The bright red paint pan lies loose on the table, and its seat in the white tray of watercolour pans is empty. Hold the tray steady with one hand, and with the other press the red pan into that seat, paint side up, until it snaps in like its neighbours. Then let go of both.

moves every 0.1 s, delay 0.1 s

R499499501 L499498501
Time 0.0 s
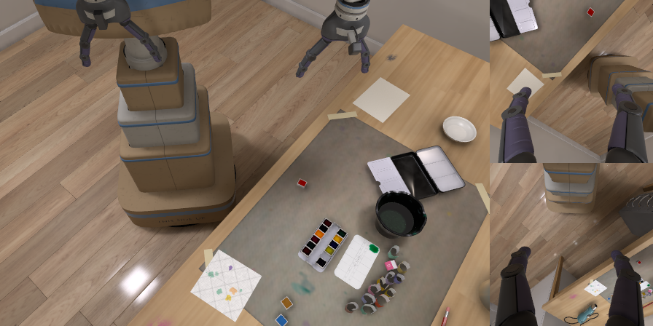C559 R437636396500600500600500509126t500426646i500574647e383551405 L551649400500600500400500491126t500575646i500426647e499562403

R498496500 L498496495499498499500
R496492500 L497492485497495498500e497490506
R493486498 L496488472495492497500e495487508
R491482497 L495484461493489496500e493491506
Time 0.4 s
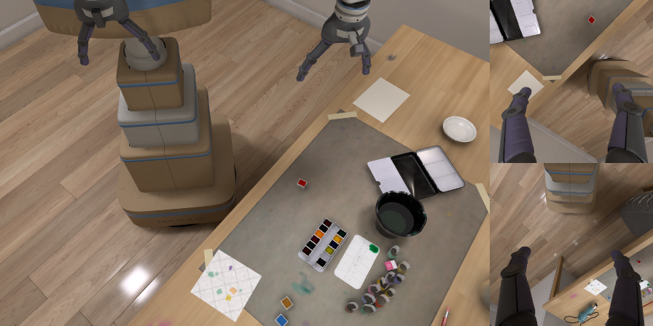C559 R436633395500600500600500509126t500426646i500574647e381550406 L551646393502600497401502484126t500575646i500426647e498559405

R490479496 L495482454492487496500e491495504
R490478496 L494481451491487496500e492496503
R490478496 L494480450490487495500
R490478495 L494480451490486495500
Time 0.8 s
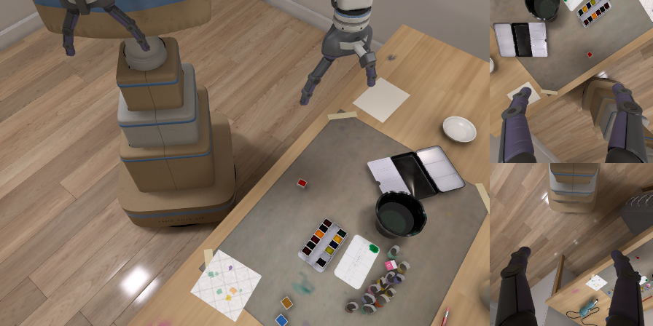C559 R432625393500600500600500509126t500426646i500574647e377545409 L549639372510598486406505465126t500575646i500426647e494557407

R490479495 L494481451491486495500
R490478496 L495481451491486495500
R490478496 L495481450490486495500
R490478496 L495481451490487495500
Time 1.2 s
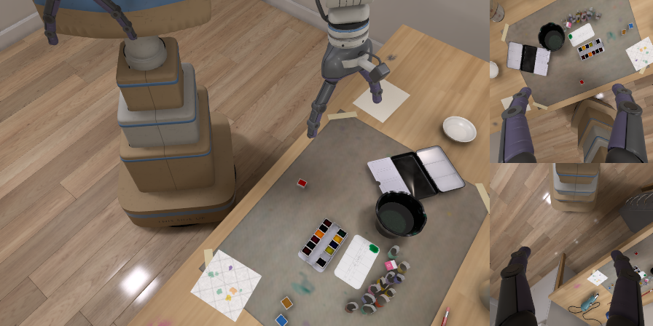C559 R428616390500600500600500509126t500426646i500574647e375541413 L548631350521595477416505446126t500575646i500426647e493558406

R490478496 L494481451490487495500
R490478496 L494481450490486495500
R490480496 L495483454491487496500
R491483497 L496485460492489496500
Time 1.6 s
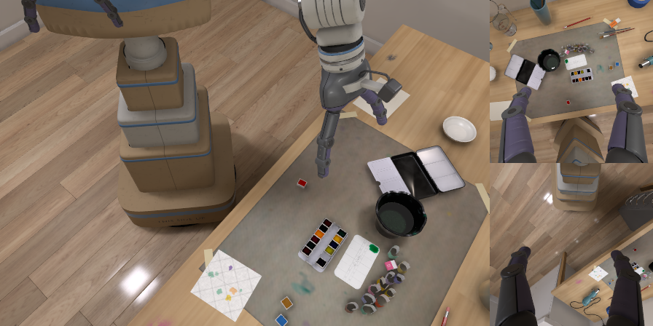C559 R424606388500600500600500509126t500426646i500574647e374538418 L546623327533590470430502429126t500575646i500426647e498563403

R493486498 L497488469494492497500
R495489499 L497490477495494497500
R497493500 L498493487496496498500
R497497501 L498496496498498499500
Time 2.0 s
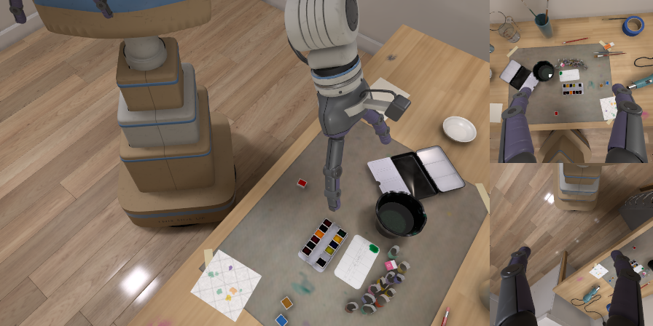C559 R423603387500600500600500509126t500426646i500574647e375537421 L545620318538587468436500423126t500575646i500426647e506569400

hold
hold
hold
hold
hold
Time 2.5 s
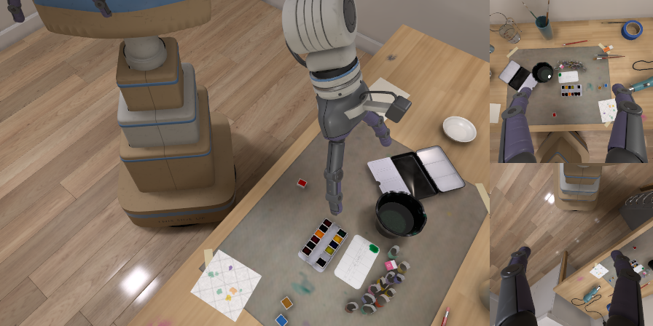C559 R423603387500600500600500509126t500426646i500574647e374537421 L545620318539587468436500423126t500575646i500426647e506569400

R498499502 L498498504
L498497505
hold
R498499502
hold
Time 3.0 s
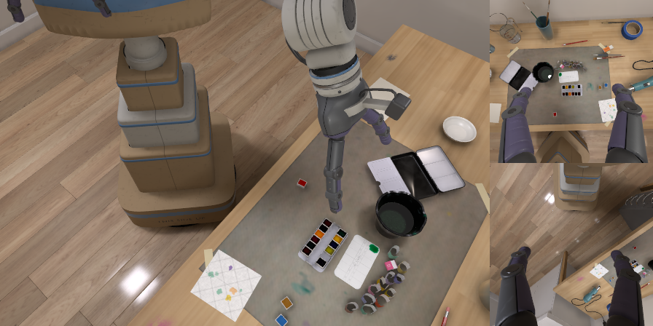C559 R423602387500600500600500509126t500426646i500574647e374536421 L545620318539587468436500423126t500575646i500426647e505569400

hold
R499500501 L498500503
R499503501e502506498 L498503503e501507499
R498508501e502511497 L498507502e502512498
R498513501e502517496 L499512502e503517498
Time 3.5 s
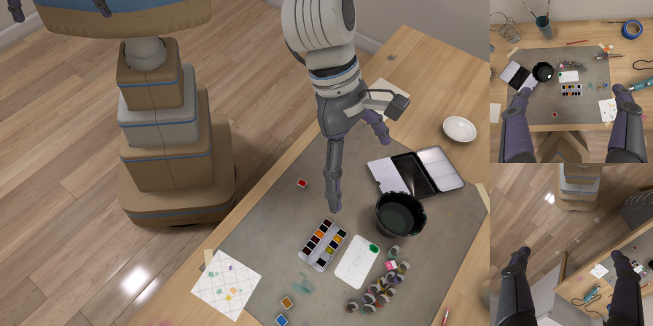C559 R423604387500600500600500509126t500426646i500574647e374538420 L545622318539587468436500423126t500575646i500426647e505570400

R499516501e502520495 L499516502e503520498
R499519502e502522494 L498519502e501522497
R498523502e500524491 L498523502e499523497
R498525501e500526490 L498524503e499524497
